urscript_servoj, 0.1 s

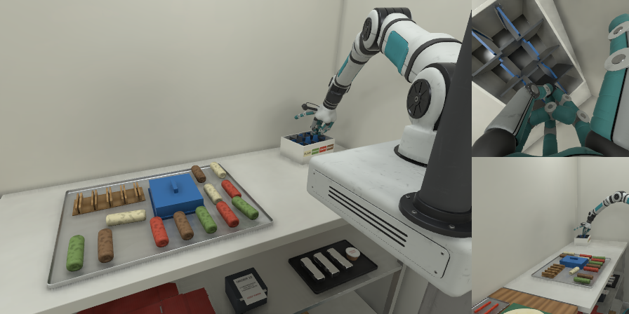R joints 28 65 60 21 37 40, 771 -318 964, 39 3 -92, 12 -99 2, 1, tips 0 -6 146, 111 -36 130, 6 8 147, -6 8 147, 20 6 93. Torso joints 809. Base. Camera -226 537 1375, 84 -38 -39, -41 -91 0
servoj([0.4904, 1.1260, 1.0467, 0.3617, 0.6499, 0.7015])
rq_move(253)
set_thumb([0.000, -0.006, 0.146])
set_index([0.111, -0.036, 0.130])
set_middle([0.006, 0.008, 0.147])
set_ring([-0.006, 0.008, 0.147])
set_little([0.020, 0.006, 0.093])
set_torso([0.809])
set_base([0.000, 0.000, 0.0000])

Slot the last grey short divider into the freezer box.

servoj([0.4897, 1.1364, 1.0450, 0.3650, 0.6411, 0.6970])
rq_move(254)
set_thumb([0.000, 0.006, 0.139])
set_index([0.111, -0.037, 0.129])
set_middle([-0.004, -0.002, 0.139])
set_ring([0.004, -0.002, 0.139])
set_base([0.000, 0.000, -0.0002])
